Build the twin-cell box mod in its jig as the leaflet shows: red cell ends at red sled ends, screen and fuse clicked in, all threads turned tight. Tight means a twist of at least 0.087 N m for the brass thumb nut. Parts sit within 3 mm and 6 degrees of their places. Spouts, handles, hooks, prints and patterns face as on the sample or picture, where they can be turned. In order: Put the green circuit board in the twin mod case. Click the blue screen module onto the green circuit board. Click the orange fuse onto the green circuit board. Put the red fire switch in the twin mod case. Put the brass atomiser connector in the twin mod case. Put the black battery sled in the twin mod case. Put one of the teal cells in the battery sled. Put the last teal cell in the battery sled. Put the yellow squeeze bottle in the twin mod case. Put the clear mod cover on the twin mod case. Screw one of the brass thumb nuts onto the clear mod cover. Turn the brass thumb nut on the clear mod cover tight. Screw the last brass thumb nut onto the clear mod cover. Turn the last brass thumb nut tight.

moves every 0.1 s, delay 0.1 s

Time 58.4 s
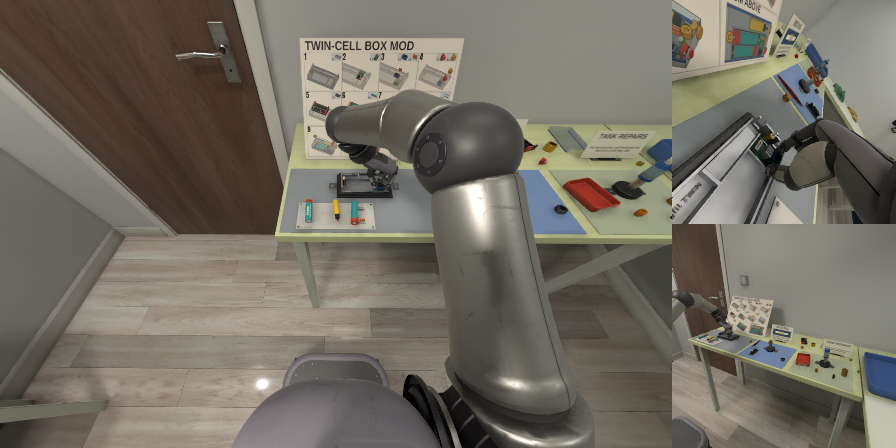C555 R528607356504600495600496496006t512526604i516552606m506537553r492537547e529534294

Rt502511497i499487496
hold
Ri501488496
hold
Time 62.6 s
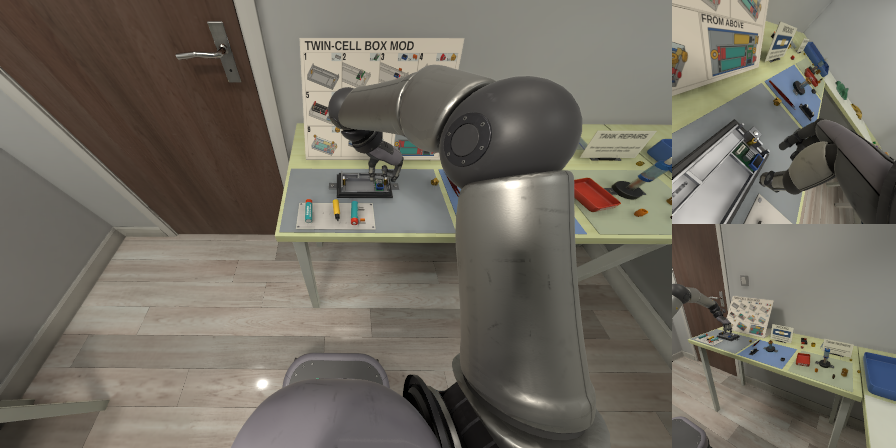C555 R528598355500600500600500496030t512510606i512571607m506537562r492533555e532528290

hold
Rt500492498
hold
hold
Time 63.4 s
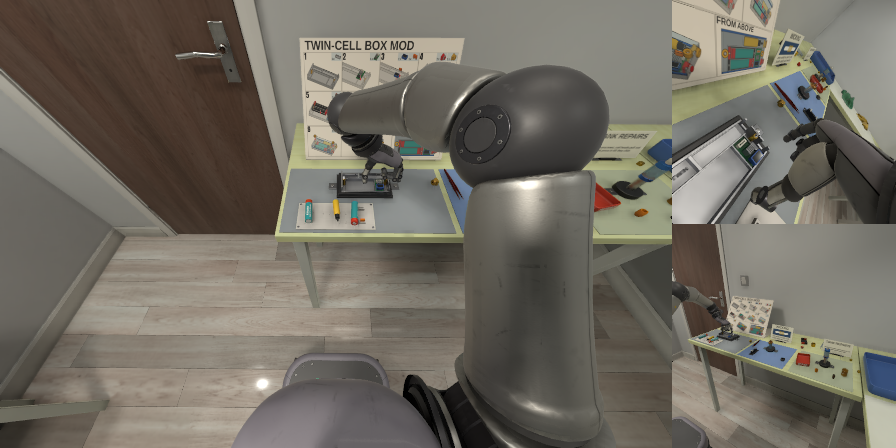C555 R527598352500600500600500509044t513501602i513578603m506537562r492533555e533525288

R490502477501462500500t500511491i500490490e519475473
R490504477501462500500t501511496i501490494e521479474
R490505478501461500500t501509498i501490498e521482475
R491506478500461501500t501512499i501489500e523485477
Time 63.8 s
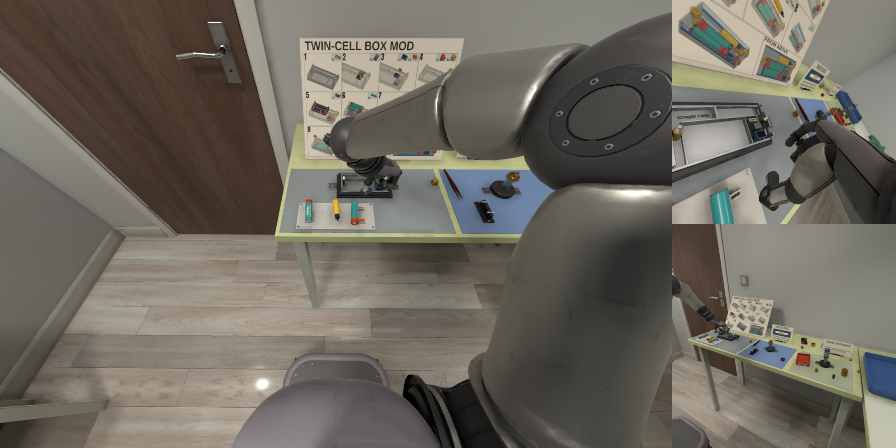C555 R524600345500600502586500552023t513515591i514565592m506537562r492533555e539517279

R491506478500461501500i501488500e524488478
R491506478500462501500t501505500i501495500e526491480
R491507478500462501500t501503500i501495500e527494482
R491507479500462501500t500499500i500498499e528497485
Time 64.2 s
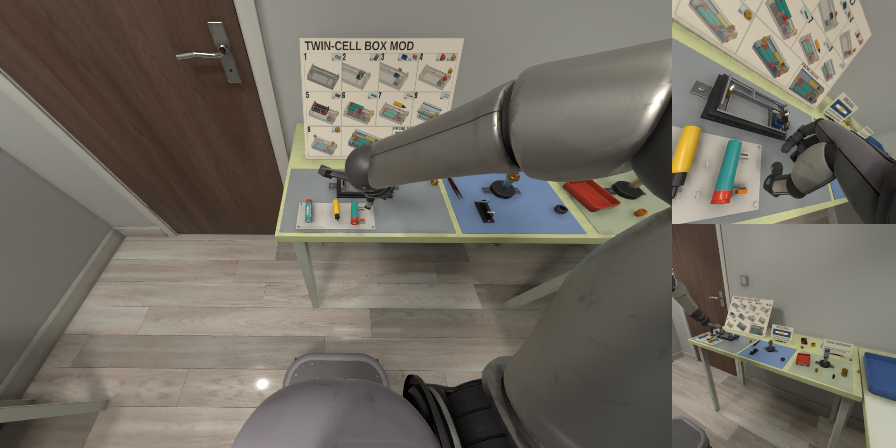C555 R521602338498600501553500585008t514525591i515554592m506537562r492533555e546512271

R492507481500465501500t499497499i500495498m500500499r500500499e527500487
R492506483500469501500t500502500i500499500m499500500r500501500e525502490
R495504489500480500500t500500499e517502494
R497502494500490500500t500503499i500498500m500500499r500500499
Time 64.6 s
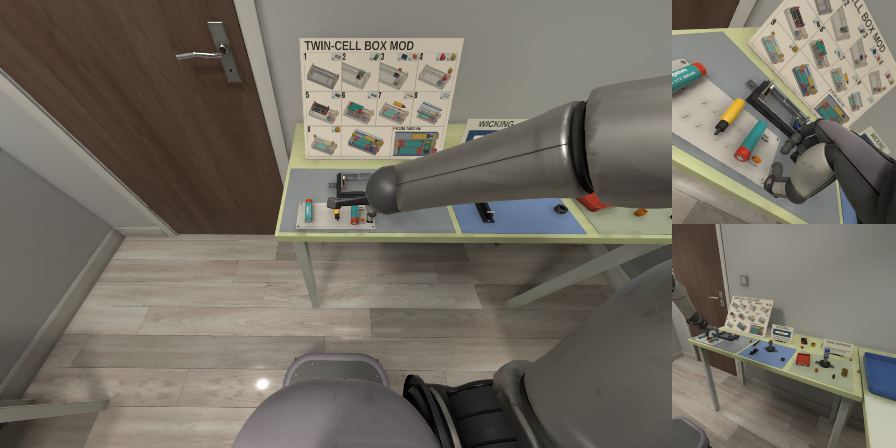C555 R518604331497600500515500599006t514524591i515551591m505536562r492534555e555511266

Rt500499500i500499500m500500501r500500501
Rt500502500i500497499m501500500r500499500
Ri500501501m500500501r500500501
Ri500499500
Rt500501500i500502500
hold
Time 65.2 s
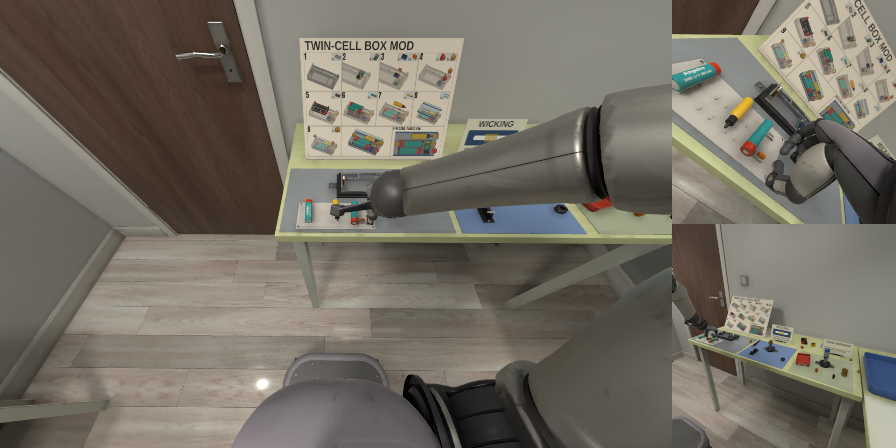C555 R518604330497600500510500599004t514527590i515550591m505536562r492534556e558512266

hold
R496503501501500500500
R493507503502499500500
R491511503
R492513503
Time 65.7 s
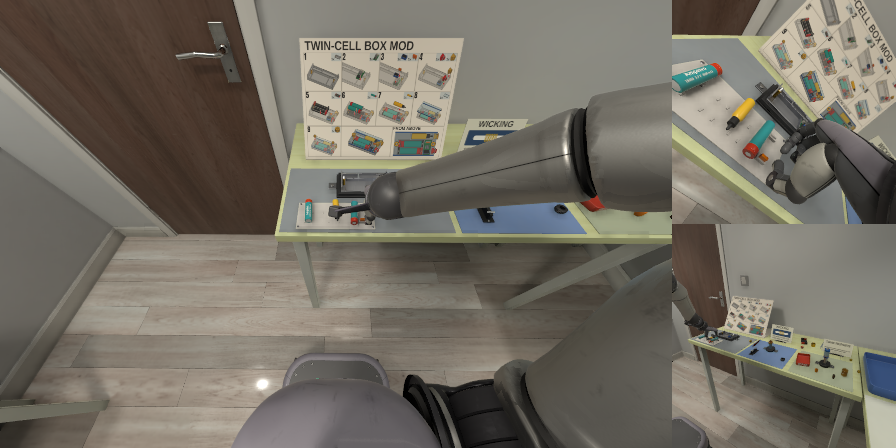C555 R517606331497600502510499600004t514527590i515551591m505536563r492534556e557512267

R495513501
R498511500501500500500
R499507500
hold
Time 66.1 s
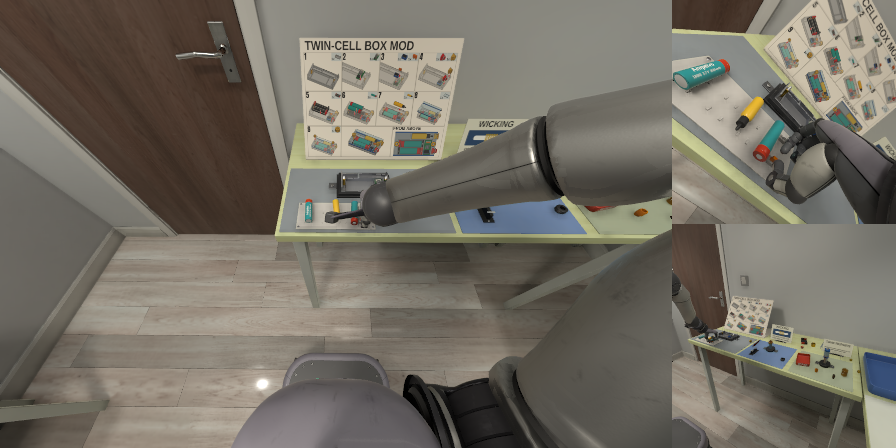C555 R515610332497600502509498600004t514527590i515551591m505536563r492534556e555514271

hold
hold
Rt500504500i500496500
Rt500505500
Ri500496500
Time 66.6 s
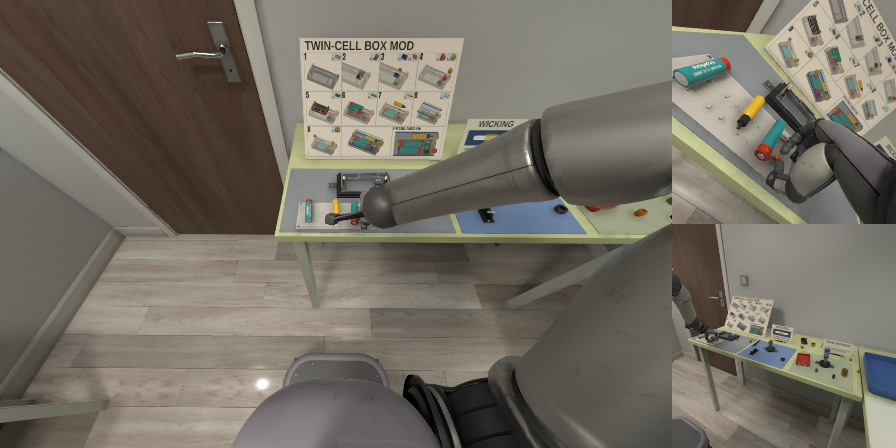C555 R515611332497600503509498600002t514529590i515550591m505536563r492534556e555514272

Rt500503500i500495500
Rt500503500
Rt500498500i501495500
Rt500500499i500499499
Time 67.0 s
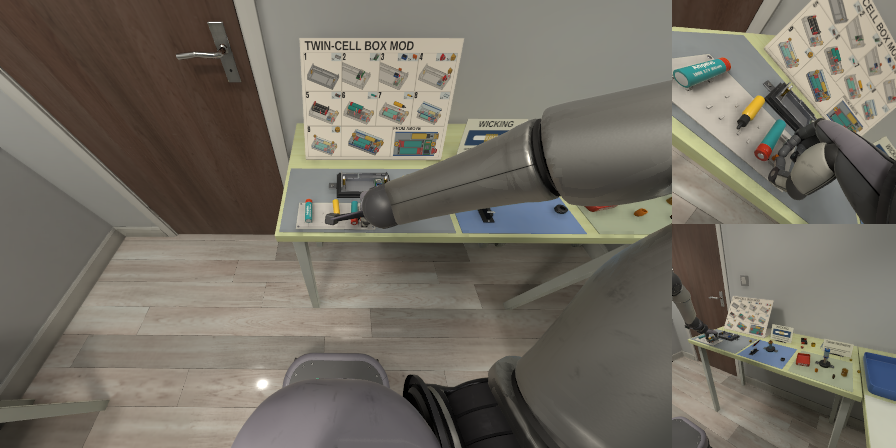C555 R515611332496600503509498600000t514532591i516545592m505536562r492534556e555514272

Rt501503498i501498498m500500498r500500498
Ri500499498m500500497
Rt501505498i501497498r500500497
Ri501496498m500500497
